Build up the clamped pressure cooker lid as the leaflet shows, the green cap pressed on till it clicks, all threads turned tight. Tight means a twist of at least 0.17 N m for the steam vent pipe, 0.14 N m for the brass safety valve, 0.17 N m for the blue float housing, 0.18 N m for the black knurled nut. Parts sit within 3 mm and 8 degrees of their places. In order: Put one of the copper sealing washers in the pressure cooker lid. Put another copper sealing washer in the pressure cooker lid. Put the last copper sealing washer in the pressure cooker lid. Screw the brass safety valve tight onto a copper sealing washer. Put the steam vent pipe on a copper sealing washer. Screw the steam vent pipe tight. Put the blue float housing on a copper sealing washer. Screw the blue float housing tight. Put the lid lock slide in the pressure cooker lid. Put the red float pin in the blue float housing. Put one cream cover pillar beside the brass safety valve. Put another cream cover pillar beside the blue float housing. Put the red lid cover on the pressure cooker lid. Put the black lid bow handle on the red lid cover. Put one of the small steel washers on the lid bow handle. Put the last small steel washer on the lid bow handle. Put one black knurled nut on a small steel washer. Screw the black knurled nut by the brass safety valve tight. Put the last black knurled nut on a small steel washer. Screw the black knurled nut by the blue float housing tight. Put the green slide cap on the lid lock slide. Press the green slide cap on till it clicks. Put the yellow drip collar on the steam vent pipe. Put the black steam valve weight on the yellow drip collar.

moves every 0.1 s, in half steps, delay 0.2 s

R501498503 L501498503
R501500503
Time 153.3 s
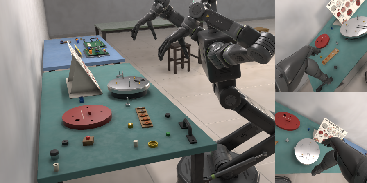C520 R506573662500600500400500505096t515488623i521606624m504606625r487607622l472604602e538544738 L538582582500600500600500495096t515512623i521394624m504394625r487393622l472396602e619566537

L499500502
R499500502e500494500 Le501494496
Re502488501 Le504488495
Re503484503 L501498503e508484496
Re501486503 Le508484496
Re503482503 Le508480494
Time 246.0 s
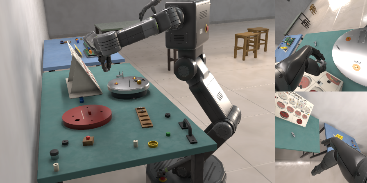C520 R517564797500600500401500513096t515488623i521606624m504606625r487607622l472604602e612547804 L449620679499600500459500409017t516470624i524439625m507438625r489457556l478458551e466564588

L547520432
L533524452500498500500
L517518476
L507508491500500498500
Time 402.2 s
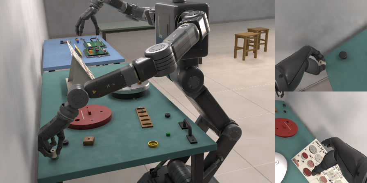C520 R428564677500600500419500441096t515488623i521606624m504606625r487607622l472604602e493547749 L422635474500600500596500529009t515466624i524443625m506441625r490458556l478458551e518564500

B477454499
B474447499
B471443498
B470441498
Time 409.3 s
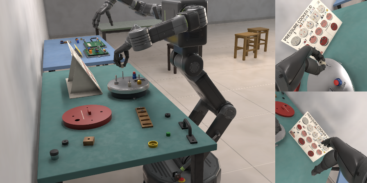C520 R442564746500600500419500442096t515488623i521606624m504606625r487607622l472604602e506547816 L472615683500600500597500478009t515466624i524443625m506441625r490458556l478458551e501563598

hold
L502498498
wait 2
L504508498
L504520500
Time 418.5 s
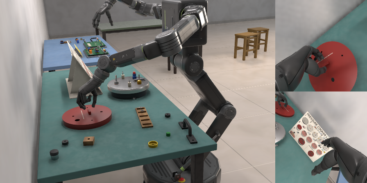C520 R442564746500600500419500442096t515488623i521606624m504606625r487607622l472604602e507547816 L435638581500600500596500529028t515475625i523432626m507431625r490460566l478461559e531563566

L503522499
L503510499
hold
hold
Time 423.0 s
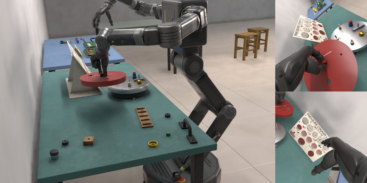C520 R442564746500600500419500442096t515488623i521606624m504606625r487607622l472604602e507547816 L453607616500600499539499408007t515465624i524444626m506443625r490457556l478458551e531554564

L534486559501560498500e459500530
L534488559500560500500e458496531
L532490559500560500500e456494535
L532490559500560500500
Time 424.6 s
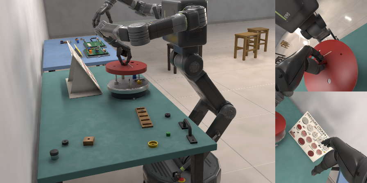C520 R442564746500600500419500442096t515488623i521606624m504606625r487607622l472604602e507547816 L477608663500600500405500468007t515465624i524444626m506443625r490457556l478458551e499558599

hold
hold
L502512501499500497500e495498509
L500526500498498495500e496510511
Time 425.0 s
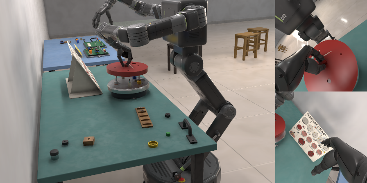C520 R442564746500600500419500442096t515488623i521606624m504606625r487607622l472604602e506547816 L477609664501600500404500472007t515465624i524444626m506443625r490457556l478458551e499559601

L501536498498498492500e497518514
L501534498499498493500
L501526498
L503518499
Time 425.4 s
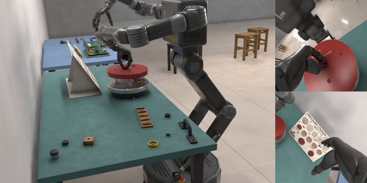C520 R442564746500600500419500442096t515488623i521606624m504606625r487607622l472604602e506547816 L477614664504600499404504471007t515465624i524444626m506443625r490457556l478458551e498560602

L503510499
L503506499
L501504498i497514494
L501504498
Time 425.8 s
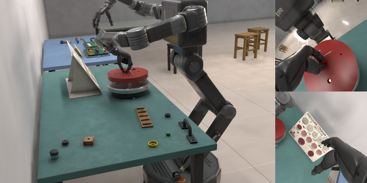C520 R442564746500600500419500442096t515488623i521606624m504606625r487607622l472604602e506547816 L477619664506600499404505471007t515465624i524444626m506443625r490457556l478458551e498563603

L503502499
hold
hold
hold
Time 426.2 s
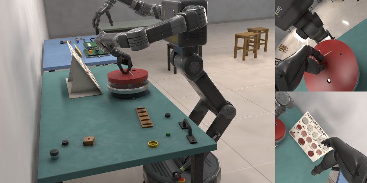C520 R442564746500600500419500442096t515488623i521606624m504606625r487607622l472604602e506547816 L477620664506600499404505471007t515465624i524444626m506443625r490457556l478458551e498564604

hold
hold
L504496497
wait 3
L503496499500498500500
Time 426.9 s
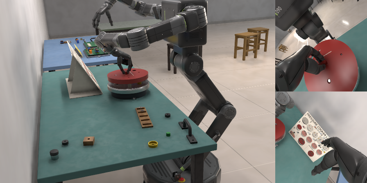C520 R442564746500600500419500442096t515488623i521606624m504606625r487607622l472604602e506547816 L477620664506600499404505471007t515465624i524444626m506443625r490457556l478458551e499564603

L503498499502496501500
L503500499502496501500
L502504496
L502506496
L501506498
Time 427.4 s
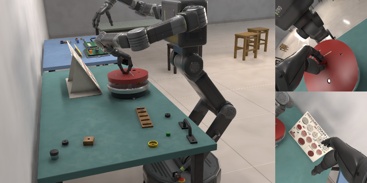C520 R442564746500600500419500442096t515488623i521606624m504606625r487607622l472604602e506547816 L477620664505600500405505469007t515465624i524444626m506443625r490457556l478458551e499564603

L503502499
hold
hold
hold
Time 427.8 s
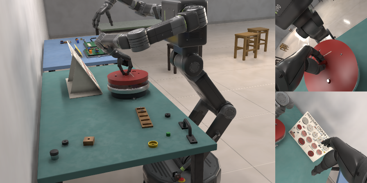C520 R442564746500600500419500442096t515488623i521606624m504606625r487607622l472604602e506547816 L477622664505600500405505469007t515465624i524444626m506443625r490457556l478458551e499565603

L503504499
L503510499
L503516499
L501514498
L503512499
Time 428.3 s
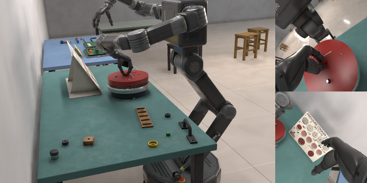C520 R442564746500600500419500442096t515488623i521606624m504606625r487607622l472604602e506547816 L477623664505600500405505469007t515465624i524444626m506443625r490457556l478458551e499566603

L503506499
hold
hold
hold
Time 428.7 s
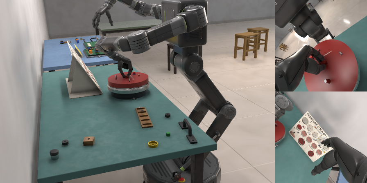C520 R442564746500600500419500442096t515488623i521606624m504606625r487607622l472604602e506547816 L477626664505600500405505469007t515465624i524444626m506443625r490457556l478458551e499567603

Lt502490497i498507497m500504498
Lt501500500i500501500m500501500
Lt500501500i500499500m500499500
Lt500501500i500499500m500498500
Lt500501500i500498500m500498500
Lt500502500i500497500m500497500
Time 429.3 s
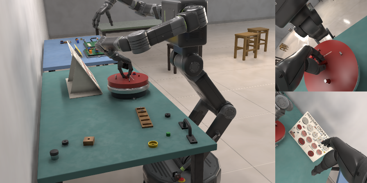C520 R442564746500600500419500442096t515488623i521606624m504606625r487607622l472604602e506547816 L477626664505600500405505469010t515467625i524443626m506442626r490457556l478458551e499567603

Lt500507499i500490499m500493499r500501502l500502502
Lt500505499i500492499r500502506l501503503
Lt500503500m500496500r500501505l501502505
Li500499500r500501503l500500504
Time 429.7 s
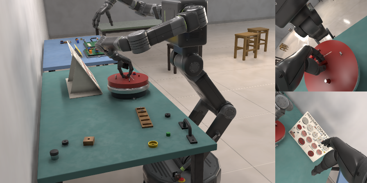C520 R442564746500600500419500442096t515488623i521606624m504606625r487607622l472604602e506547816 L477626664505600500405505469017t515470625i524438626m506438625r490458557l478459552e499567603

L502484496500498500500t500499500r500500502l500500503
L503460495499494502500t500499500r500500502
L507442474501482503500r500500502l500500502e511468458
L511442442501466503500r500500502e534466421
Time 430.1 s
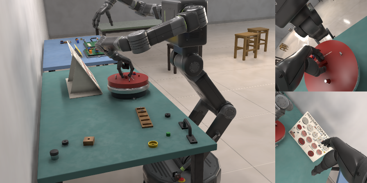C520 R442564746500600500419500442096t515488623i521606624m504606625r487607622l472604602e506547816 L477625664505600500405505469025t515473624i524433625m506434625r490459562l478461557e499567603

L516452413500450504500r500500502l500500502e558472395
L518468400500444504500e574482390
L518478396498442504500r500501501
L517486398499442502500
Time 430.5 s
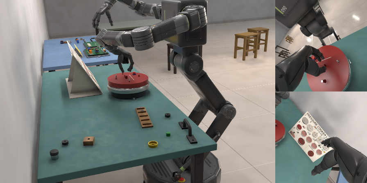C520 R442564746500600500419500442096t515488623i521606624m504606625r487607622l472604602e506547816 L479614654503600500414503449024t515473624i524434625m506434625r490459565l478461559e506561589

L516490399499442502500
L517498398499442502500e602488426
L516508399499444502500e600488439
L516522404500446500500e592494453
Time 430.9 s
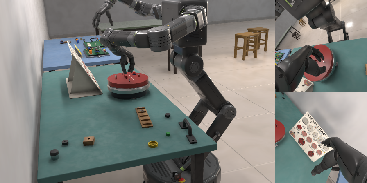C520 R442564746500600500419500442096t515488623i521606624m504606625r487607622l472604602e507547816 L482611634501600500441500419024t515473624i524434625m506434625r490460566l478461560e524559569

L513524427500458500500
L508514461
hold
hold
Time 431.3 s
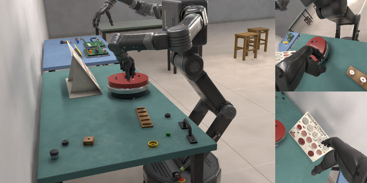C520 R442564746500600500419500442096t515488623i521606624m504606625r487607622l472604602e507547816 L485615615500600500474500403024t515473624i524434625m506434625r490460566l478461560e543557559

hold
L500500500500500500500
B498498504
B494493516
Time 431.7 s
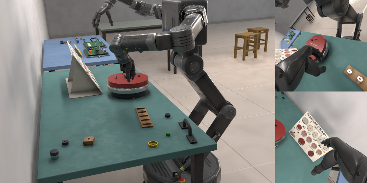C520 R442564746500600500419500442096t515488623i521606624m504606625r487607622l472604602e507547816 L485615614500600500476500403024t515473624i524434625m506434625r490460566l478461560e544558559

B488485532
B483477548
L505494508 B478470560
B476466568
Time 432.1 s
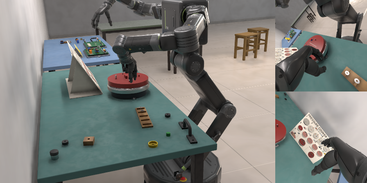C520 R441564743500600500421500438096t515488623i521606624m504606625r487607622l472604602e503547817 L490616613500600500481500402024t515473624i524434625m506434625r490460566l478461560e551558562

B475466569
B476468567
B479472560
B484477547
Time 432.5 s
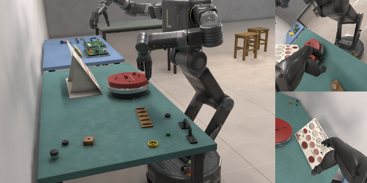C520 R439564737500600500434500424096t515488623i521606624m504606625r487607622l472604602e485547820 L511615618500600500500500400024t515473624i524434625m506434625r490460566l478461560e581558578

B489485532
B495493514
hold
hold
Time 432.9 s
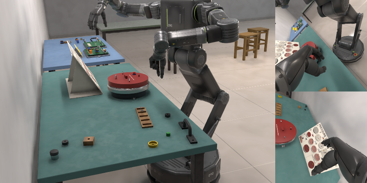C520 R437564731500600500446500416096t515488623i521606624m504606625r487607622l472604602e471547819 L526615624500600499514500401024t515473624i524434625m506434625r490460566l478461560e601558594

hold
hold
hold
hold
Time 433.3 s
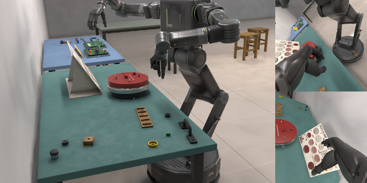C520 R437564729500600500447500415096t515488623i521606624m504606625r487607622l472604602e470547819 L526615623500600500515500401024t515473624i524434625m506434625r490460566l478461560e602558594

hold
hold
L507488474500488500500t500502500i500498500m500497500
L512480449500474500500t500503500
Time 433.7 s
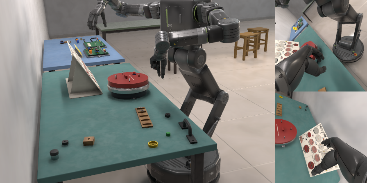C520 R437564730500600500447500415096t515488623i521606624m504606625r487607622l472604602e470547819 L526615624500600500515500401024t515473624i524434625m506434625r490460566l478461560e602558594

L520480417500460500500
L524488400500450500500t500501500
L529494386500446500500
L529500384500444500500
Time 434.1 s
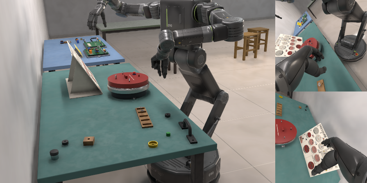C520 R437564730500600500447500415096t515488623i521606624m504606625r487607622l472604602e470547819 L528612614500600500530500405029t515475624i524432625m506431625r490460566l478461560e607556595

L526504383500444500500e539486507
L526506383498442501500
L526508383498444501500
L528512382500444500500
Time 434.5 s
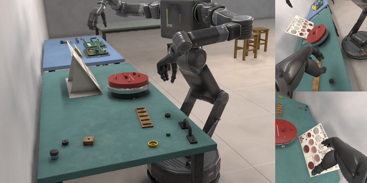C520 R437564730500600500447500415096t515488623i521606624m504606625r487607622l472604602e470547819 L533612591500600501564500423029t515475624i524432625m506431625r490460566l478461560e617554596

L527516385499444498500
L526518386497444500500
L526522386497444500500
L524526387498444501500
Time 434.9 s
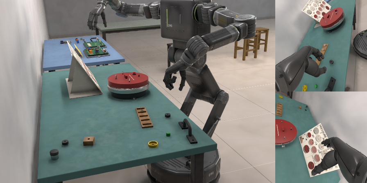C520 R437564730500600500447500415096t515488623i521606624m504606625r487607622l472604602e470547819 L539615567500600501589500454029t515475624i524432625m506431625r490460566l478461560e620554597

L522536394498448501500e469512494
L520544404499452498500
L513552427499460498500
L507554455497470500500
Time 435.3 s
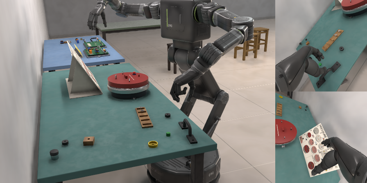C520 R437564730500600500447500415096t515488623i521606624m504606625r487607622l472604602e470547819 L544620545499600501600501491029t515475624i524432625m506431625r490460566l478461560e616557596

L502536480497484500500
L501514494
hold
hold
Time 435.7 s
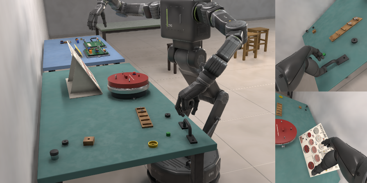C520 R437564730500600500447500415096t515488623i521606624m504606625r487607622l472604602e470546819 L546630533500600501599500513029t515475624i524432625m506431625r490460566l478461560e610561596

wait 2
L498498501
L497498503
hold
L497498503
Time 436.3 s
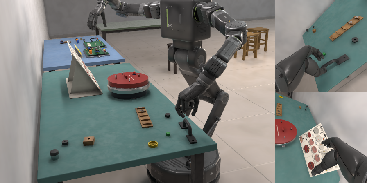C520 R437564730500600500447500415096t515488623i521606624m504606625r487607622l472604602e470546819 L546631533500600500599500513029t515475624i524432625m506431625r490460566l478461560e610561596

hold
hold
hold
L501510502500498500500
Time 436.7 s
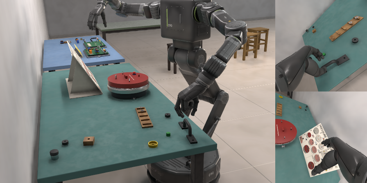C520 R437564730500600500447500415096t515488623i521606624m504606625r487607622l472604602e470546819 L546631534500600500599500513029t515475624i524432625m506431625r490460566l478461560e610561596

L503524503500496500500
L503536503
L501534502
L500528500
L501520502
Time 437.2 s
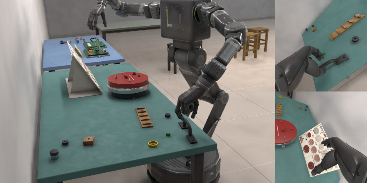C520 R437564730500600500447500415096t515488623i521606624m504606625r487607622l472604602e470546819 L546635534500600500599500515029t515475624i524432625m506431625r490460566l478461560e609563596

L501510502
hold
L500498500
Lt500497500i500503500m500503500
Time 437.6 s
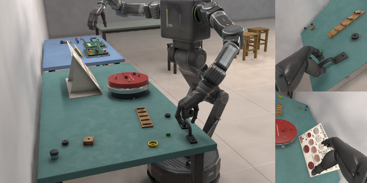C520 R437564730500600500447500415096t515488623i521606624m504606625r487607622l472604602e470546819 L546640534500600500599500514029t515475624i524432625m506431625r490460566l478461560e608566597

Lt500495500i500505500m500505500
Lt500495500i500505500m500505500
Lt500495500i500505500m500505500
Lt500496500i500505500m500505500
Lt500496500i500505500m500505500
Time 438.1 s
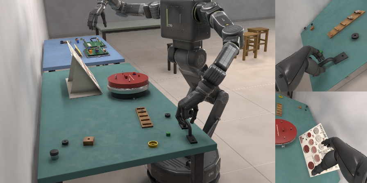C520 R437564730500600500447500415096t515488623i521606624m504606625r487607622l472604602e470546819 L546640534500600500599500514020t515471624i524436625m506436625r490460566l478461560e607566597

Lt500496500i500506500m500505500
Lt499500500i500504500m500506500
Lt501493498i499503499m500503499l501500499
Lt502484494i498505497m499505496r500500497l501500497
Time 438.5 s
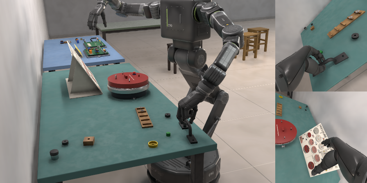C520 R437564730500600500447500415096t515488623i521606624m504606625r487607622l472604602e470546819 L546640534500600500599500515012t515467625i524441626m506441626r490460566l478461560e607566596

Lt502478492i498508496m499507495
Lt502480493r500500497l501500497
Li498510497m500509496r500500497l501500497
Lr500500497
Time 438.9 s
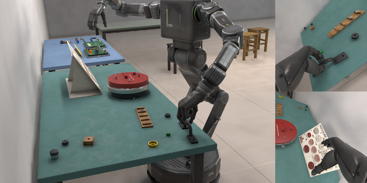C520 R437564730500600500447500415096t515488623i521606624m504606625r487607622l472604602e470546819 L546640534500600500599500515009t515465624i524442625m506442625r490460563l479461557e607566597

Li498510496r500500497l500500498
Lr500500497l500500498
L500486503
L498466504r499499498l500499498
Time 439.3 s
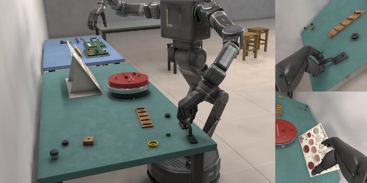C520 R437564730500600500447500415096t515488623i521606624m504606625r487607622l472604602e470546819 L546640534500600500599500515009t515465624i523442625m507442625r491460560l479461554e607566597

L493444513
L482428532500498500500e544452497
L473424556r500498499l500499499
L461430576500498500500
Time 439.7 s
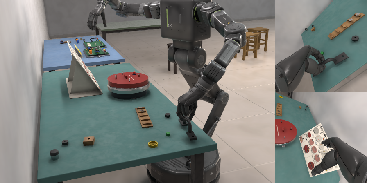C520 R437564730500600500447500415096t515488623i521606624m504606625r487607622l472604602e470546819 L545634535500600500599500515009t515465624i524442625m507442625r490460557l479460552e611563596

L454442589500498500500
L451452594501496502500
L449458596
L447464600
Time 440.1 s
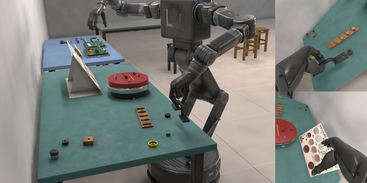C520 R437564730500600500447500415096t515488623i521606624m504606625r487607622l472604602e470546819 L538621548500600499599500516009t515465624i524442625m507442625r490458556l478459551e621554597

L447468600502498499500
L447472600502496499500e492486496
L444474600e482488494
L444478600501496502500e472492492
